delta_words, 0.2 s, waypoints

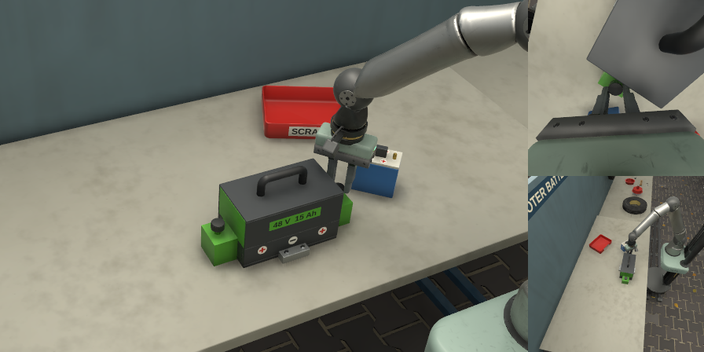R 214 994 1222, 0 100 0, -93 0 38, 24. Camera 1918, 4 63 78, 100 -6 0

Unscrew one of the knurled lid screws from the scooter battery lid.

R left 1 near 1 ccw 10 close 6
